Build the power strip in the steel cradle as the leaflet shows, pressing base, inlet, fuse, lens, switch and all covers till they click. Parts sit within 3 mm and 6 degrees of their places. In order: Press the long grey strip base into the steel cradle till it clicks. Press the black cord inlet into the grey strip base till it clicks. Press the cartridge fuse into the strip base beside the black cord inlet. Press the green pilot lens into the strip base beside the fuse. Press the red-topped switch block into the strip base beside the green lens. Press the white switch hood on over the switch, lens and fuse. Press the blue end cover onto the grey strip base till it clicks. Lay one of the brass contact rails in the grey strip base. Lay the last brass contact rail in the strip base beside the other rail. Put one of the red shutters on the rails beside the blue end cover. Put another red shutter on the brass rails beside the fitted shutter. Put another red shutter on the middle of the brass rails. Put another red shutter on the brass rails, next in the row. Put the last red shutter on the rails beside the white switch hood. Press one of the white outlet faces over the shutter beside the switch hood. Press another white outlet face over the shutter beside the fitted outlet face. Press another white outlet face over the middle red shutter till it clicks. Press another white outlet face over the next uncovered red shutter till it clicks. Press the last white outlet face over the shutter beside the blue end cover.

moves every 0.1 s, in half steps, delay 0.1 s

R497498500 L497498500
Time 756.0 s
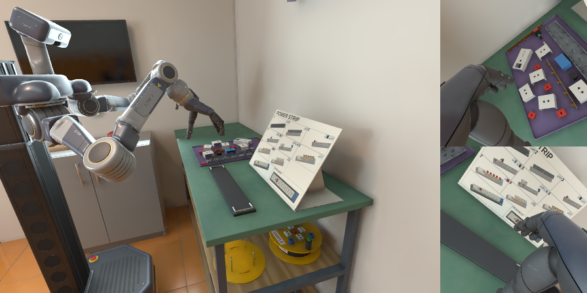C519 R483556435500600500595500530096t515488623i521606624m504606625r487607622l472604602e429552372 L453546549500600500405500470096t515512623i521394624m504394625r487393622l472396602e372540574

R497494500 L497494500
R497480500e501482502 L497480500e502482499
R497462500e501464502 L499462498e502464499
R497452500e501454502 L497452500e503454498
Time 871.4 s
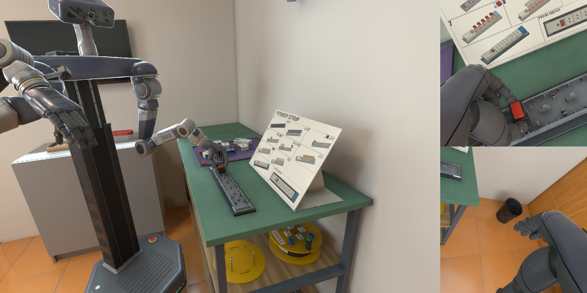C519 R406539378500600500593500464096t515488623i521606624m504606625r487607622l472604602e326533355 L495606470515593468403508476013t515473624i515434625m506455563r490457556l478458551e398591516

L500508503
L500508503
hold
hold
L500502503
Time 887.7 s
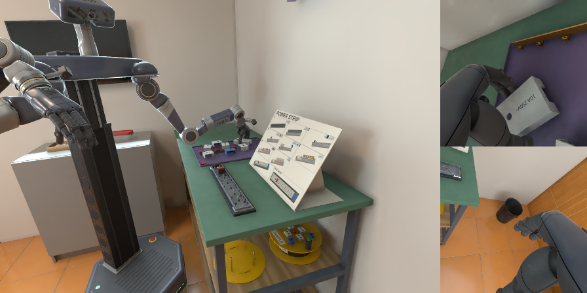C519 R406539378500600500593500464096t515488623i521606624m504606625r487607622l472604602e326533355 L531610577483598511445500416066t515493624i524412625m506413625r490460566l478461559e455580522

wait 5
Lt500495500i500505500m500505500
hold
Lt500495500i500505500m500505500
Lt500496500i500505500m500505500
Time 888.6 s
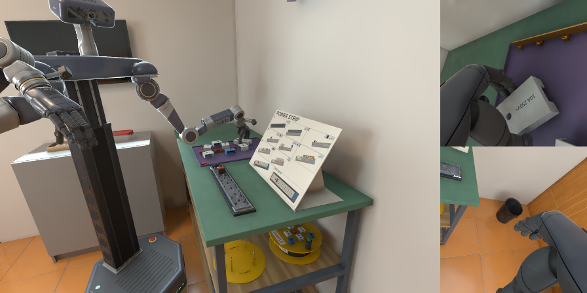C519 R406539378500600500593500464096t515488623i521606624m504606625r487607622l472604602e326533355 L531610577483598511445500416059t515490624i524416625m506416625r490460566l478461559e455580522

Lt500496500i500505500m500505500
Lt500501500i500505500m500505500
Lt500493500i500503500m500503499
Lt502476496i499509499m500510497r500499498l501499498
Lt503460490i499516497m500516495r500500497
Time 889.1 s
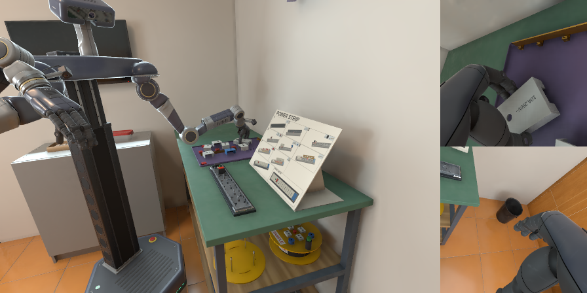C519 R406539378500600500593500464096t515488623i521606624m504606625r487607622l472604602e326533355 L531610577483598511445500416053t515489625i524421626m506421625r490460566l478461559e455580522

Lt504458487i498519496m500519494r500500497l501499497
L497490500500502500500t504458487i498522496m499521494r500500497
L497474500500504500500i498522495m499522494r500500497l500500498
L490462497500510500500r500500497l500500498
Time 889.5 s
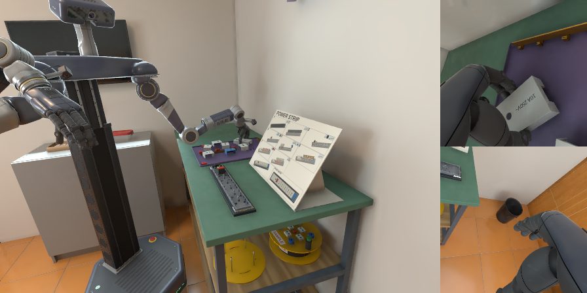C519 R406539378500600500593500464096t515488623i521606624m504606625r487607622l472604602e326533355 L531609577483598512444500417050t515485624i523421626m506421625r490460562l479460556e455580522

L480462492500520500500r500500497l500500498
L474470487500528500500
L473476483500530500500t503458486r500499497l500499498
L478484486500524500500
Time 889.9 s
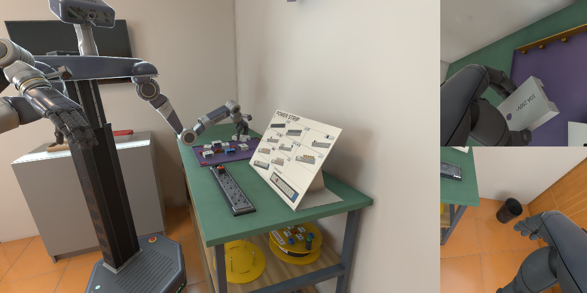C519 R406539378500600500593500464096t515488623i521606624m504606625r487607622l472604602e326533355 L528602575485598514434500425049t515486625i524421625m506421625r490460559l479460554e451582522

hold
L497500500r499499499l500499498
hold
hold
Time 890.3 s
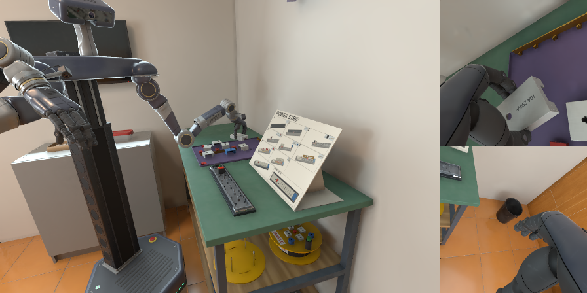C519 R406539378500600500593500464096t515488623i521606624m504606625r487607622l472604602e326533355 L526600573486598516426500432049t515486624i524421625m506421625r490459557l478459552e448584521

Lr500498499
L497496500500504500500
L494482487500516500500
L489470474500528500500
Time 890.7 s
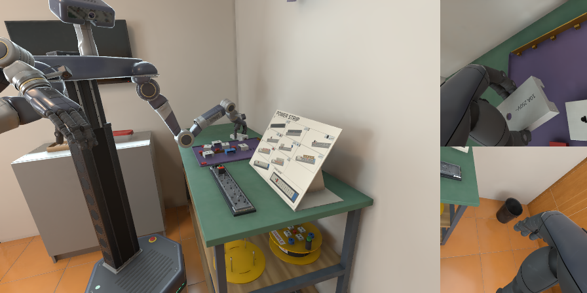C519 R406539378500600500593500464096t515488623i521606624m504606625r487607622l472604602e326533355 L525600573486598516424500434049t515486624i524421625m506421625r490457556l478458551e448584521

L487472468500536500500
L486480466498538501500
L484486464497538500500
L484490464499538498500
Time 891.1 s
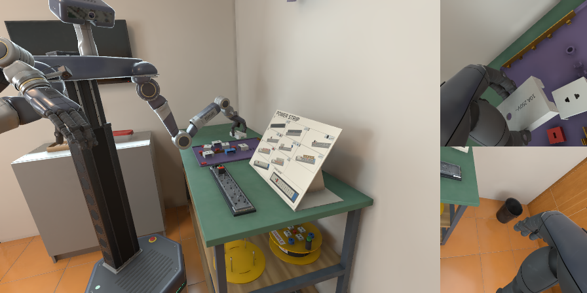C519 R406539378500600500593500464096t515488623i521606624m504606625r487607622l472604602e326533355 L523594566491598519410500457049t515486624i524421625m506421625r490457556l478458551e445586521

L486492466500538500500
L486492466500538500500
L486492466500538500500
L486494466498538501500
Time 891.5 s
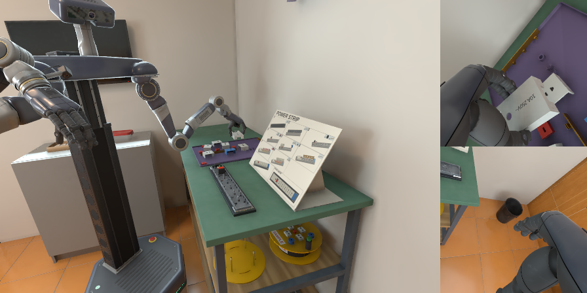C519 R406539378500600500593500464096t515488623i521606624m504606625r487607622l472604602e326533355 L520593558497598521401501484049t515486624i524421625m506421625r490457556l478458551e440588520

L486494466498538501500
L486496466500538500500
L484496464499538498500
L486496466497538500500
